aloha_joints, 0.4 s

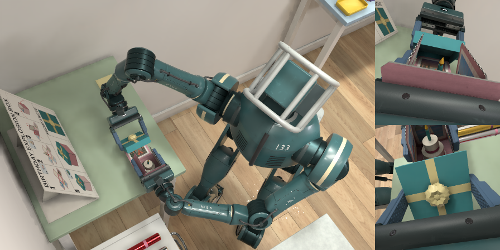R joints 143 37 122 112 52 78 6, 265 -415 877, 36 73 -58, 90 -44 1, 95. L joints 43 -19 -64 59 -64 52 -84, 301 -342 885, -44 -90 0, -90 44 0, 78. Torso joints 306. Base. Camera 852 41 2285, -47 -20 -86, -53 84 9
[0.748, -0.334, -1.113, 1.030, -1.112, 0.914, -1.461, 0.71, 2.491, 0.641, 2.130, 1.952, 0.911, 1.364, 0.110, 0.87, 0.306, 0.000, 0.000, 0.000]

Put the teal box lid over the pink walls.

[0.744, -0.336, -1.112, 1.020, -1.111, 0.918, -1.472, 0.66, 2.546, 0.516, 2.093, 2.022, 0.919, 1.392, 0.155, 0.81, 0.306, 0.000, 0.000, 0.000]
